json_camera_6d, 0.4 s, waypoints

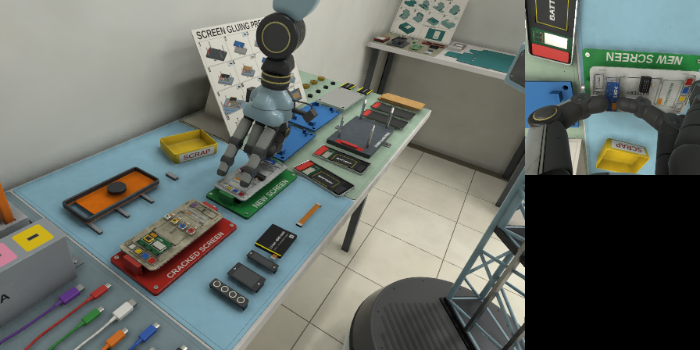R 6 -39 833, -11 83 54, -56 40 -73, 11, tips 0 -18 157, 30 118 162, 0 16 160, -30 118 163. Camera 1285, 10 -82 -56
{"arm": {"position": [0.006, -0.039, 0.833], "rotation": [0.820, 0.385, -0.423, -0.561, 0.397, -0.726], "gripper": 0.011, "thumb": [0.000, -0.018, 0.157], "index": [0.030, 0.118, 0.162], "middle": [0.000, 0.016, 0.160], "ring": [-0.030, 0.118, 0.163]}}

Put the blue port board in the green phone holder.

{"arm": {"position": [0.006, -0.032, 0.839], "rotation": [0.815, 0.388, -0.430, -0.569, 0.395, -0.721], "gripper": 0.008, "thumb": [0.000, -0.018, 0.157], "index": [0.030, 0.119, 0.161], "middle": [0.000, 0.014, 0.159], "ring": [-0.030, 0.118, 0.162]}}
